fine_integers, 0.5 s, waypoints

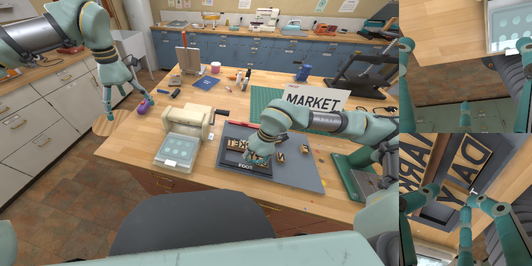R 365 -248 77, 0 1 -100, -94 35 0, 30, tips 0 -49 146, 9 5 148, -9 6 146. L 531 217 264, 0 0 -100, 0 -100 0, 142, tips 0 82 147, 71 -41 147, -71 -41 147. Base. Camera 104 -7 560, 66 -6 -75, -9 -100 0
36495,-24784,7681,-17857,25740,110,3047,0,-4852,14602,903,540,14756,-902,569,14587,53107,21683,26364,-31413,-2,34,14210,0,8200,14657,7110,-4105,14653,-7109,-4105,14653,0,0,0

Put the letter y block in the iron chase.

36313,-24567,5881,-18230,26273,-458,1549,0,-4240,14454,952,50,14676,-940,318,14467,53137,21649,26344,-31409,6,31,14210,0,8202,14656,7110,-4105,14652,-7109,-4105,14653,16,30,9
